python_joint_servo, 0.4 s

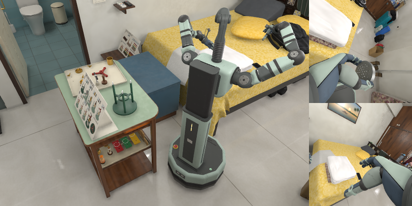R joints 149 47 67 97 47 -28 -29, 506 -126 1234, 4 47 -88, 93 31 21, 80, tips 13 -7 104, 20 86 105, 5 86 105, -9 34 55. L joints 145 36 -13 103 -49 -40 46, 462 195 1030, -30 -95 -13, -72 13 68, 58, tips 12 -5 105, 20 -75 106, 5 -76 105, -8 -36 47. Torso joints 687. Base. Camera -1222 -568 2032, 56 49 -67, 65 -76 -2
right.servo_j([2.601, 0.823, 1.177, 1.701, 0.825, -0.484, -0.514])
right.gripper.move(0.080)
right.move_thumb(0.013, -0.007, 0.104)
right.move_index(0.020, 0.086, 0.105)
right.move_middle(0.005, 0.086, 0.105)
right.move_ring(-0.009, 0.034, 0.055)
left.servo_j([2.533, 0.633, -0.223, 1.806, -0.853, -0.703, 0.811])
left.gripper.move(0.058)
left.move_thumb(0.012, -0.005, 0.105)
left.move_index(0.020, -0.075, 0.106)
left.move_middle(0.005, -0.076, 0.105)
left.move_ring(-0.008, -0.036, 0.047)
torso.move(0.687)
base.move(0.000, 0.000, 0.000)

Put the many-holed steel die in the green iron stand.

right.servo_j([2.521, 0.769, 1.228, 1.630, 0.696, -0.510, -0.496])
right.move_ring(-0.009, 0.034, 0.056)
left.servo_j([2.408, 0.751, 0.023, 1.780, -0.910, -0.677, 1.058])
left.gripper.move(0.043)
left.move_thumb(0.014, -0.030, 0.102)
left.move_index(0.018, -0.062, 0.106)
left.move_middle(0.005, -0.062, 0.104)
